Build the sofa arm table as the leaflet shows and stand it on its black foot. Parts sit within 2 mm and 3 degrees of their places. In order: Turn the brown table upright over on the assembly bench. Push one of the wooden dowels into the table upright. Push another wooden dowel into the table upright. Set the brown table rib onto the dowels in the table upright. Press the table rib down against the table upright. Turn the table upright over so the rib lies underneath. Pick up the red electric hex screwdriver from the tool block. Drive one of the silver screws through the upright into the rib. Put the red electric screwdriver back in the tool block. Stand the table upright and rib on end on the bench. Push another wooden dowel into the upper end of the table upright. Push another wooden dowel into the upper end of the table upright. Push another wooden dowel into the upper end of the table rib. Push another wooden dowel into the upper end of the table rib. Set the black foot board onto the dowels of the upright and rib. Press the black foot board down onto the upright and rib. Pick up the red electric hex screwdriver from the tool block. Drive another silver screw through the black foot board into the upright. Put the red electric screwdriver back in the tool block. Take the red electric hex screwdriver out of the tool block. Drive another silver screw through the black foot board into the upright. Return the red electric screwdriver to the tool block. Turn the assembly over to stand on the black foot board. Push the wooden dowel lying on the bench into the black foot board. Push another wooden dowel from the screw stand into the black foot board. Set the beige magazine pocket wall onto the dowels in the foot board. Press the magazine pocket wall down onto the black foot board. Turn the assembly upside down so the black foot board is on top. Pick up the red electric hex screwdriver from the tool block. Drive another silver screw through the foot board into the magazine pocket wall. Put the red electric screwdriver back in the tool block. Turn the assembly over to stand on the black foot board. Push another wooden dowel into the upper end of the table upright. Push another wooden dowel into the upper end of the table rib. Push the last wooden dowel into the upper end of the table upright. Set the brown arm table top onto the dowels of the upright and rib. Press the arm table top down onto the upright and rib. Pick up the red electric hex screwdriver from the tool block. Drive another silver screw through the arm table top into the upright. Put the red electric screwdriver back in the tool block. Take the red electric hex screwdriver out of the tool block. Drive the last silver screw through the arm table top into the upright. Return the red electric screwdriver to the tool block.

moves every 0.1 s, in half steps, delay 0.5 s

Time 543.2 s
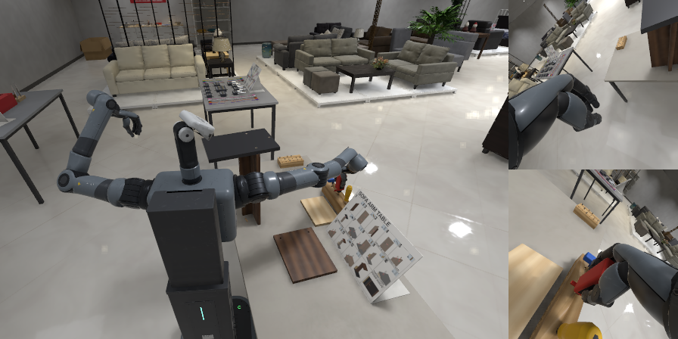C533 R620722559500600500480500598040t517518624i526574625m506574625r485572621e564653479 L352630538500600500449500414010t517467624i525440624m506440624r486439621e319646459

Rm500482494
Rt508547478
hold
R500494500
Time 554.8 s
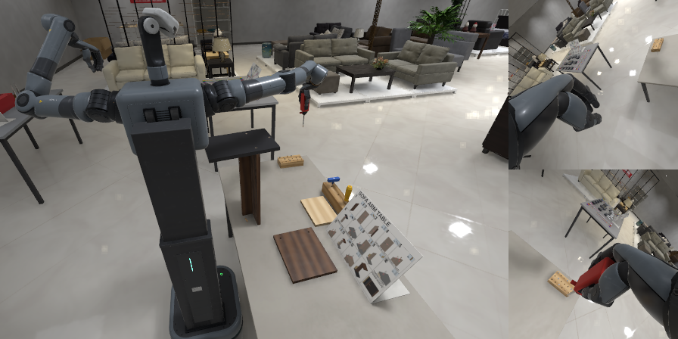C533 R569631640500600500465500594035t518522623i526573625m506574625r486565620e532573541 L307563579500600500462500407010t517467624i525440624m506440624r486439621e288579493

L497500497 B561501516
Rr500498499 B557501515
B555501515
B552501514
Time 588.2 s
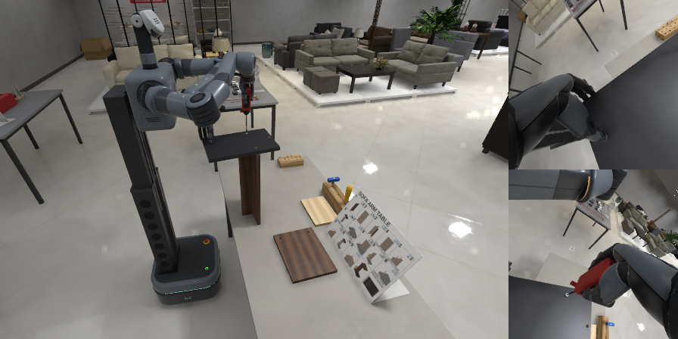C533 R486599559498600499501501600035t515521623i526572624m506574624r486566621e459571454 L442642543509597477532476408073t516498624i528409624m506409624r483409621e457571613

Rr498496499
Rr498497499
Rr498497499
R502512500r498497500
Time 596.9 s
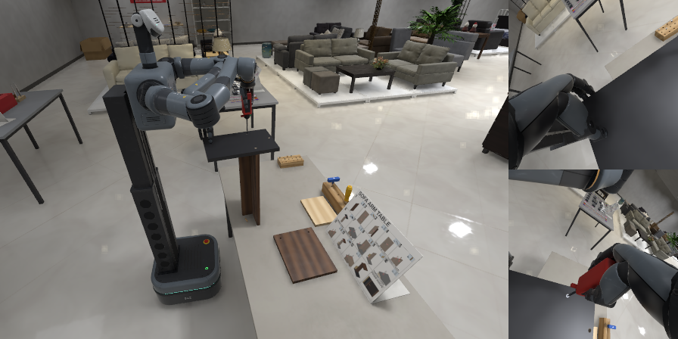C533 R486605559499600498498502600035t511522623i526571624m506576625r486565621e459572454 L442642544509597477531476408069t517494624i528409624m506408625r483409621e457570613

R504516496r498496499
Rm499478492r498497500
Rr498498500
Rr498499500
Rr497501500
Rr498501500
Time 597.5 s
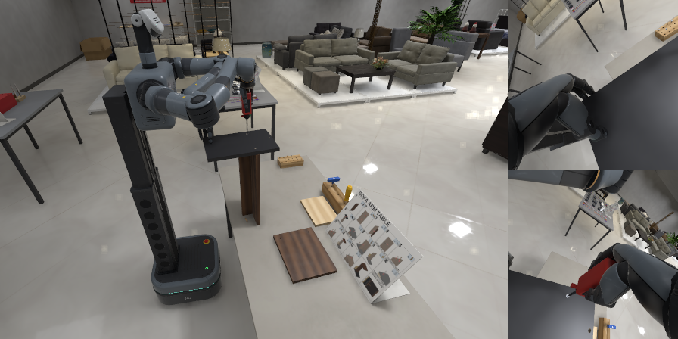C533 R485605560499600498498502600035t511522623i526571624m506576625r486565621e459572454 L442642544509597478531476408069t517494624i528409624m506408625r483409621e457570613

Rr498499500
Rt521548476r498496499
Rm499478492r498496499
Rm499478492r498499500
Rm499478492r498500500
Rm499478492r498500500
Rm499478492r498499500
Rm499478492r498498500
R504518496m499478492r498498500
Rm499478492r498499500
Rm499478492r498501500
Rm499478492r497501500
R504520494m499478492r498500500
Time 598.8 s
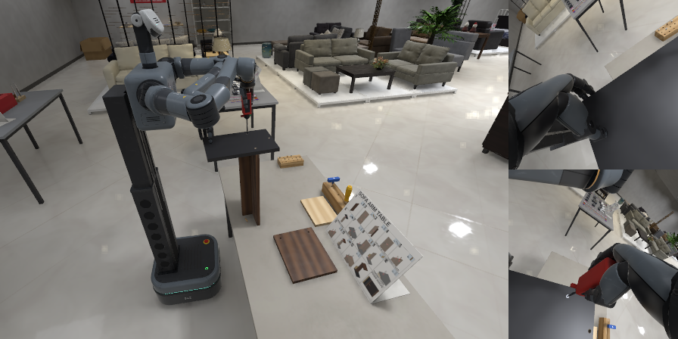C533 R485605560499600498498502600035t512521623i526571624m506576625r486565621e459572454 L442642544509597478531476408069t517494624i528409624m506408625r483409621e457570613

Rm499478492r498497499
Rt510547478m500481494r500493498
R504520496
Rr500496499
hold
R502520494
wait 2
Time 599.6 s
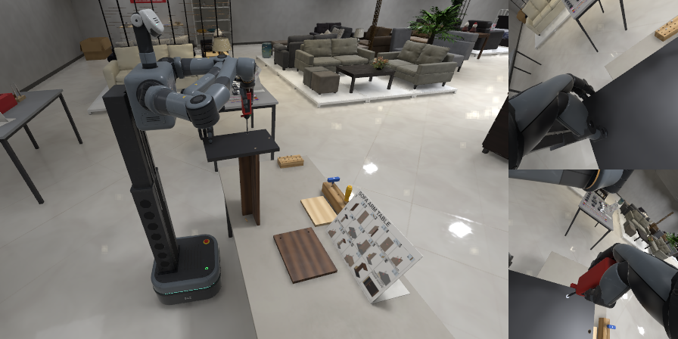C533 R485605560499600499499501600035t510522622i526571624m506576625r486564620e459572454 L442642544509597478531476408069t517494624i528409624m506408625r483409621e457570613

hold
hold
hold
hold
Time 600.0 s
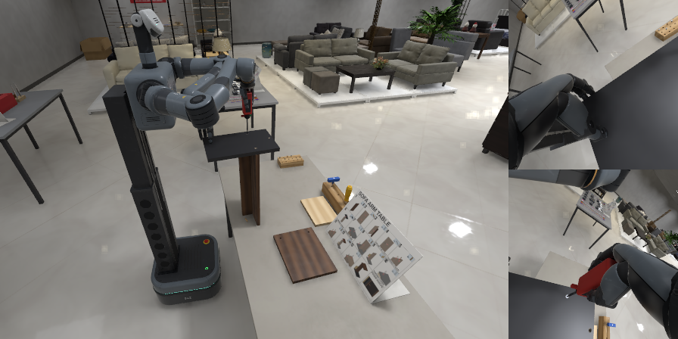C533 R486605560499600499501501600035t508522622i526570624m506576625r486565621e458572453 L441642543509597477531476408069t517494624i528409624m506408625r483409621e457570613

hold
R502522496
hold
hold
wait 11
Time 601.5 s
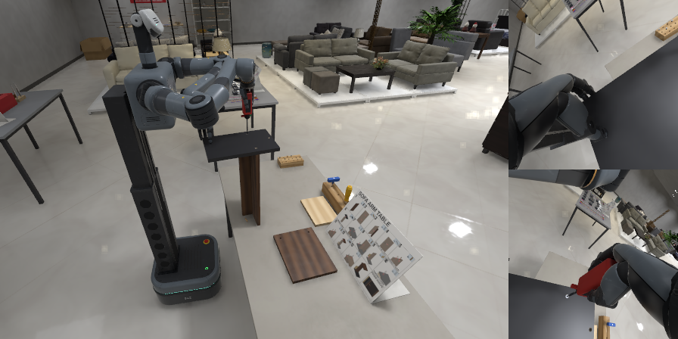C533 R486605559499600499502501600035t507522622i526570624m506576625r486565621e458572453 L441642543509597477531476408069t517495624i528409624m506409625r483410621e457570613

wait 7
R502518498
R502514498
R502510498
R500506498
R500502500
R500500500
hold
hold
hold
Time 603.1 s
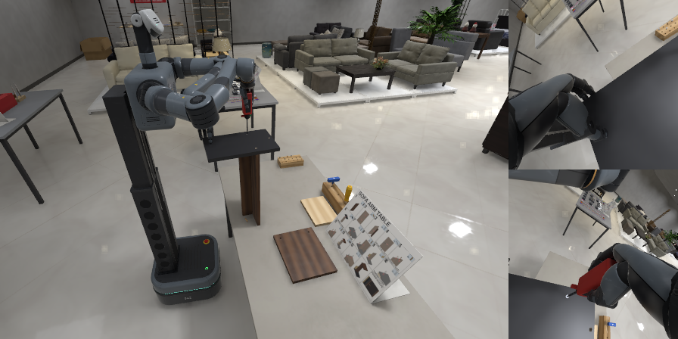C533 R486605559499600499502501600035t507522622i526570624m506576625r486566621e458572453 L442642543508597477531476408069t517495624i528409624m506409625r483410621e457570613

R500498498
R500496498
R500494500
R500492500
R500490500
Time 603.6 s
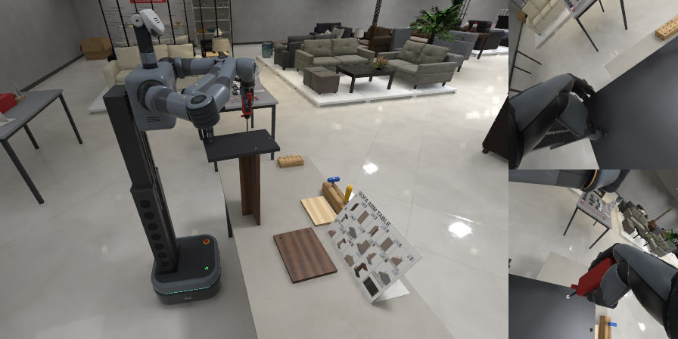C533 R485605559498600498502502600035t507522622i526570624m506576625r486565621e458572453 L442642543508597477532476408069t517495624i528409624m506409625r483409621e457570613

R500486500
R500476500 L498500502
R498468500 L496500506
R498470500t510547479i498472490r500499500 L496500508
R498470500 L497500510t500502500i500499501m500499500r500499500
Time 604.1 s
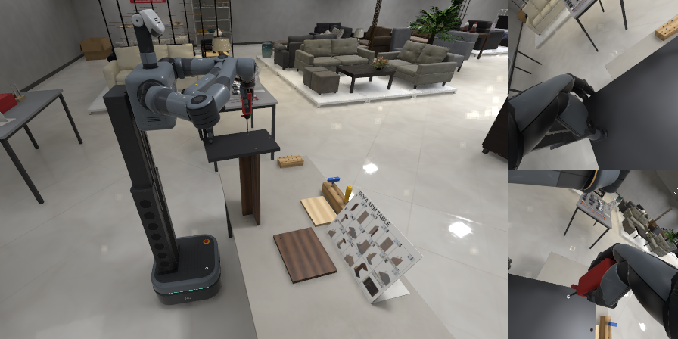C533 R485605559498600498502502600035t508522622i526570624m506576625r486565621e458572453 L442642543508597477532476408069t516495624i528409624m506409625r483409621e457570613

R498470500 L498492508t500503500i500499500m500498500
R500472500 L498482506i500499500
R498482500 L498470502
R498492500 L498464500
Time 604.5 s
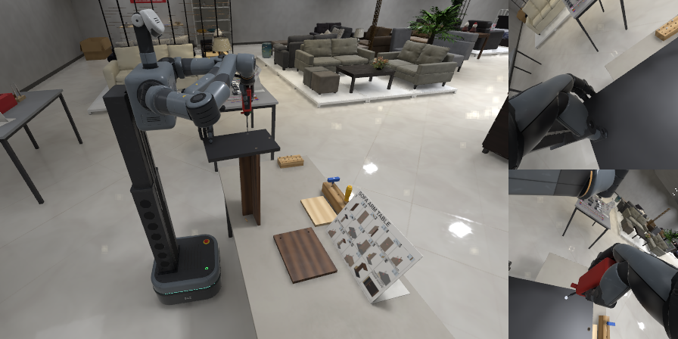C533 R486600559498600499503501600035t511522622i526571624m506576625r486564620e459571454 L442642544509597477532476408068t517495624i527410624m506411625r484410621e457570614

L498460500
L498464500e496466500
L500478500e496468498
Rt510546479r500499500 L500492500
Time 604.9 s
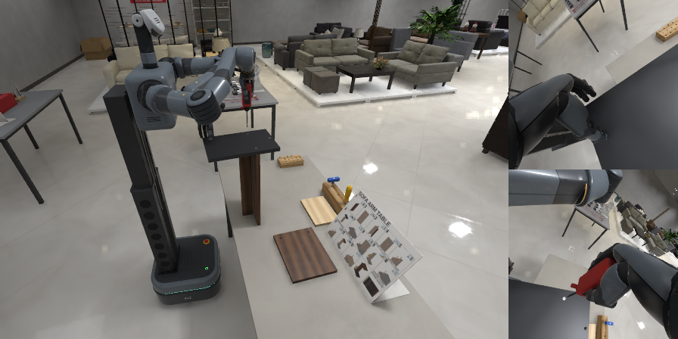C533 R486594559498600499503501600035t509522622i526571624m506576625r486565621e459568455 L441638545509597477532476408072t516497624i528409625m506409625r483409621e457568616

hold
hold
R532498470500510500500e485492483 L509488513492478504500
R564498438500522500500e470492466 L519476523484456507500
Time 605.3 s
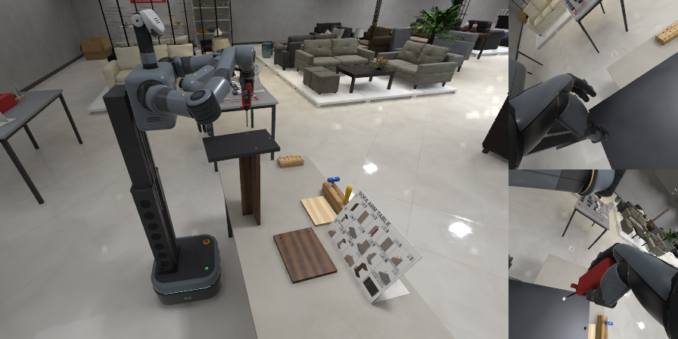C533 R486594559498600499503501600035t509522622i526571624m506576625r486565621e459569455 L441631545509597477531476408072t516498624i528409625m506409625r483409621e457564616

R577498427500526498500e468494466 L522472527481450509500
R577500427500526498500e470490472 L520474527481450509500
R571498422500526498500t510546479m500480494 L520474529481450509500
R561496418500528500500 L520474531483450509500
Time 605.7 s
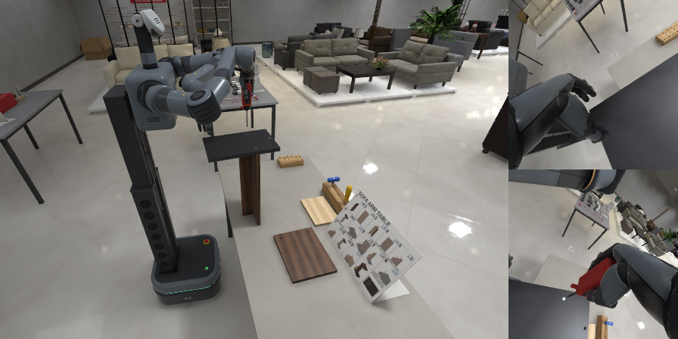C533 R486594559498600499503501600035t509522622i526571624m506576625r486565621e459569455 L441630546509597477533475409072t516498624i528409625m506409625r483409621e456562616

R548496411500530498500 L520474531485448509500
R534496404498530498500 L520476531485448509500
R516496399498530498500t511546480r501496498 L520476533487450509500
R500496398500530498500 L520478535487450511500e454496557
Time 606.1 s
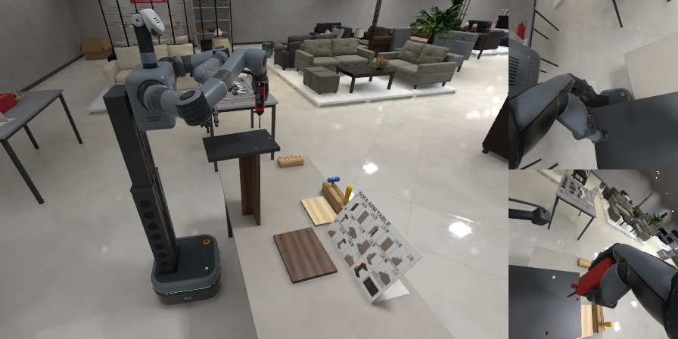C533 R505594540498600500526501597035t508522622i526571624m506576625r486565621e451566446 L447624552515593466570466437072t516498624i528409625m506409625r483409621e451563637

R486496397500528498500r501494498 L520480535489450511500e450490557
R476498398498526500500t512546480r501493498 L520480537489450511500
R472512402498526500500 L520482541491448511500
R473528412500524498500 L521484543491448511500
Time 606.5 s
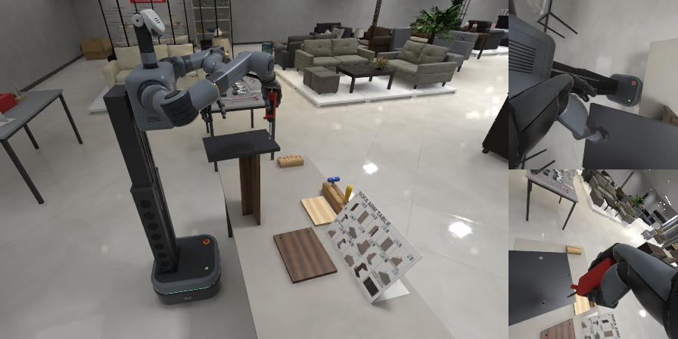C533 R514594520499600500547501588034t506522622i526570624m506577625r486566621e440563439 L452618559522590463590466473072t516498624i528409625m506409625r483409621e442564652

R482558437500518500500 L523486545491448513500
R490586463498510502500 L523486547491450513500
R499600486 L525490548493450516500e444488531
R502596496 L525492550493450516500e442484527
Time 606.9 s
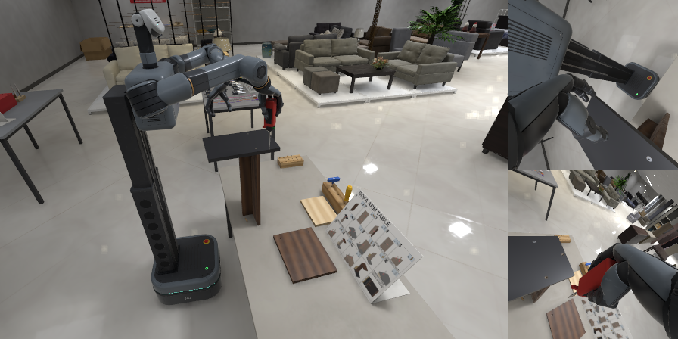C533 R511595500500600500562500578034t506522622i526570624m506577625r486566621e424555434 L457614567528589465596473508072t516498624i528409625m506409625r483409621e434563661

R500560500t513546480 L523492551495448514500e440486524
L519494551495450516500e445490521
R496496502 L515494555495450516500e445488517
L515496557495448516500e443486515
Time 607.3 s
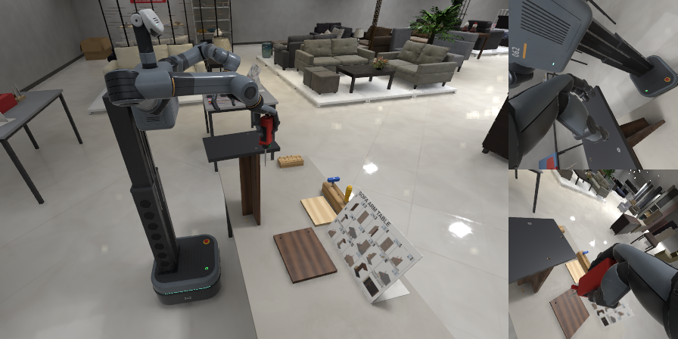C533 R507610488499600500571500570034t506522622i526570624m506576625r486566621e411547434 L462611577532590471587484546072t516498624i528409625m506409625r483409621e421562670

R498496502 L515500557495448516500
L516502559497450516500
L518502561497450514500
R500498500500500498500 L516504561497448514500
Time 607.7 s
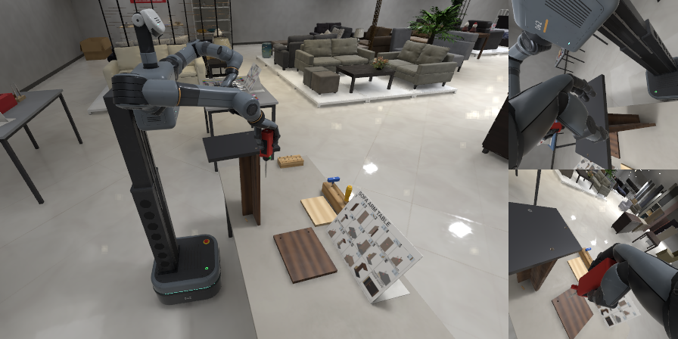C533 R507620488499600500571500571034t506522622i526570624m506576625r486566621e413549433 L467609588530593478564497577072t516498624i528409625m506409625r483409621e409559675

L512506563497448516500
L510506565497448516500
L510508567497448514500
L510510567499448512500
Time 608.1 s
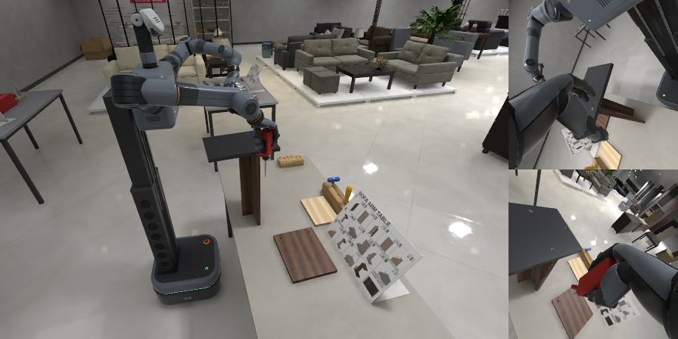C533 R507620488499600500571500571034t507522622i526570624m506576625r486566621e413549433 L471609604525596487524506597072t516498624i528409625m506409625r483409621e393556678

L510512567499448512500
L510514569499448512500
Rt514546480 L510516571499448512500
L510516571499448512500
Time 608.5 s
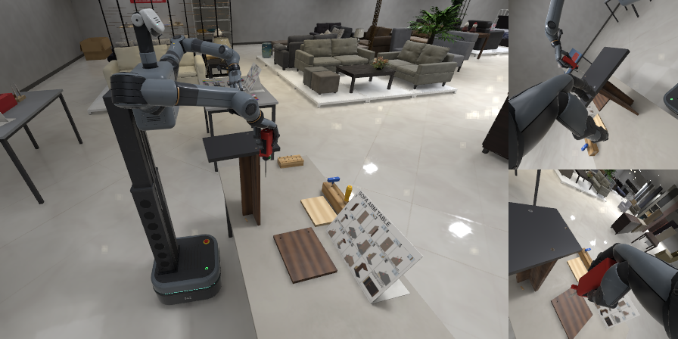C533 R507620488500600500571500571034t507522622i526570624m506576625r486566621e413549433 L473611616518598493488510599072t516498624i528409625m506409625r483409621e386554678

L510518571501448510500
Rr500496499 L512520571501448510500
L512522571502446508500
Rr500498499 L512522567502450508500
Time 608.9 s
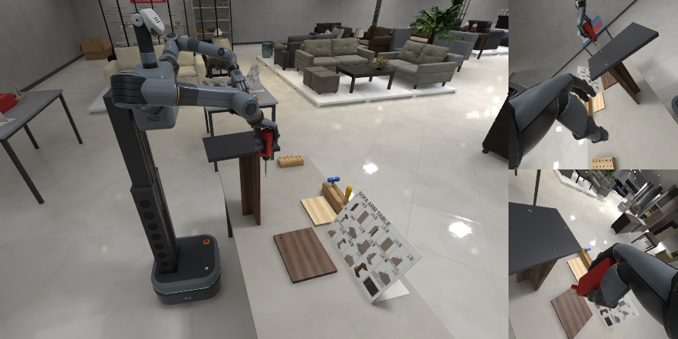C533 R507620488500600500571500571035t507522622i526570624m506576625r486566621e413549433 L476614633510599497445508583072t516498624i528409625m506409625r483409621e376551676

L506512540502470504500
L501504512
Rt511546480r500495499
hold
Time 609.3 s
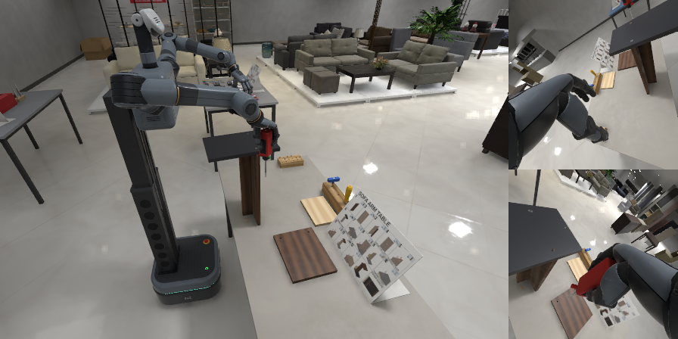C533 R507620488500600500571500571035t509522622i526571624m506576625r486565621e413549433 L478618647503600499419503559072t516498624i528409625m506409625r483409621e373550676

hold
Rr500498499 L500500502500500500500 B500500497
L500500502 B500500492
B500500485
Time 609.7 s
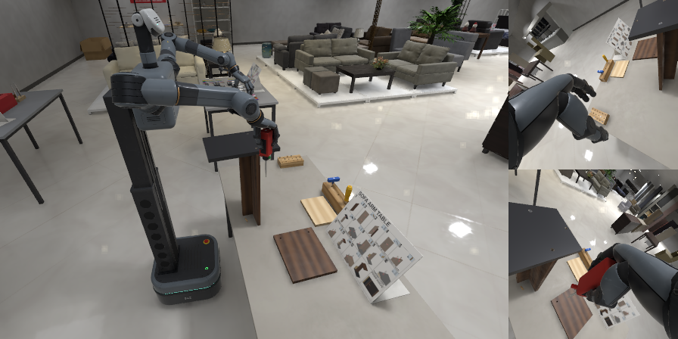C533 R507620488500600500571500571035t509522622i526571624m506576625r486565620e413549433 L479620655500600500410500543072t516498624i528409625m506409625r483409621e372550675

Rt510546480r500496499 B500500478
Rr501495499 B500500473
R498498496 L500498496 B500500468
B500500462
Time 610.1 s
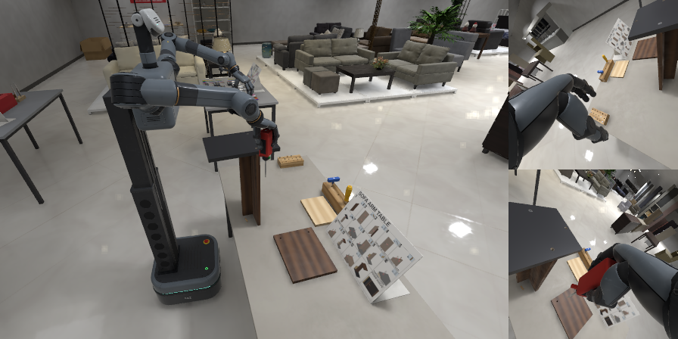C533 R507620487500600500571500570035t508522622i526571624m506576625r486565621e413549433 L479620654500600500410500543072t516498624i528409625m506409625r483409621e372550675

R498498498500502500500r500496499 B500500457
B500500453
B500500448
B500500443
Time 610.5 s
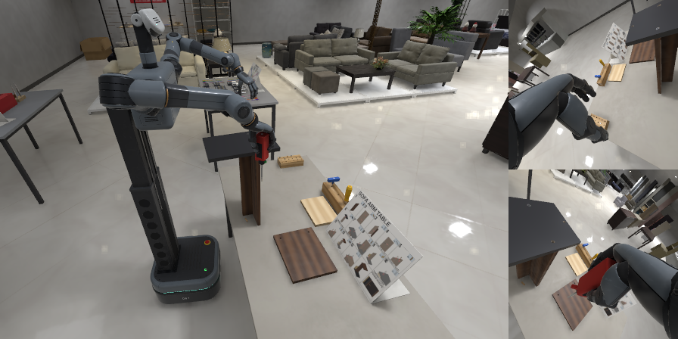C533 R502620478500600500576500565035t507522622i526570624m506576625r486566621e406549431 L486620647500600500413500549072t516498624i528409625m506409625r483409621e380550675

B500500438
L500498498 B500500434
B500500432
B500500428
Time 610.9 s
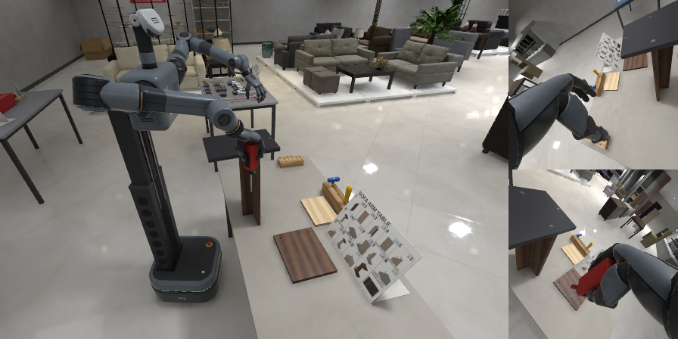C533 R491620461500600500584500554035t507522622i526570624m506576625r486566621e390548428 L498620630500600500421500561072t516498624i528409625m506409625r483409621e396550673

R498496501 L498500501 B500500425
B500500421
B500500419
R497498499 L497500499 B500500417
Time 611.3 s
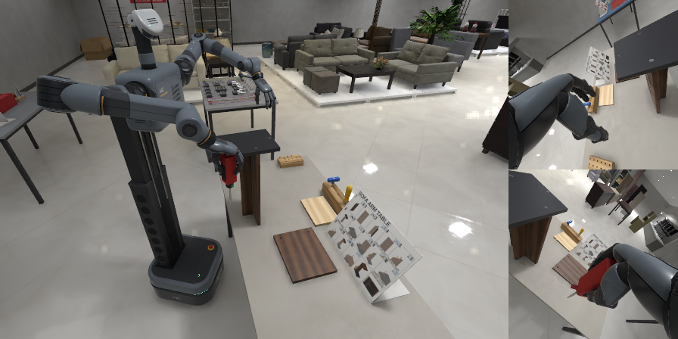C533 R472620440500600500593500537035t507522622i526570624m506576625r486566621e367548427 L511620604500600500434500575072t516498624i528409625m506409625r483409621e418550667

B500500416
B500500415
B500500415
B500500414
